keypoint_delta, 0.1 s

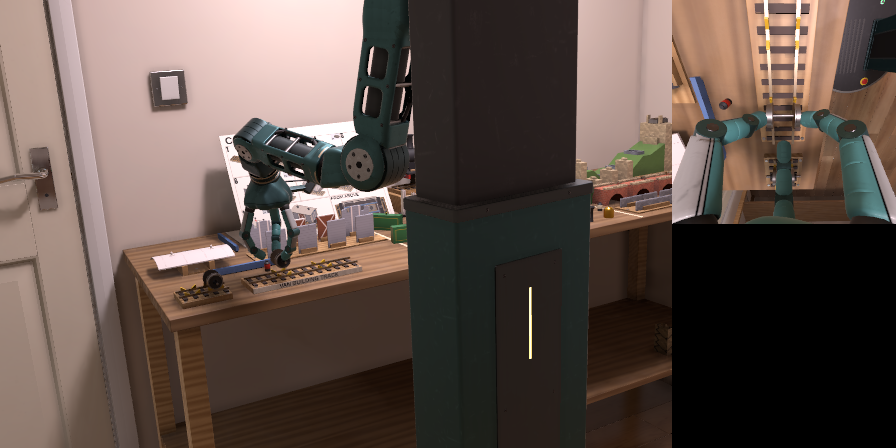R -152 368 1320, 0 100 -1, -9 -1 -100, 40, tips 0 -31 152, 26 15 153, -21 12 150. Base. Camera 436, -2 24 97, 100 7 0

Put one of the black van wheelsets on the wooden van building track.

R500502500500500486502501516t500504499i493496497m500500500
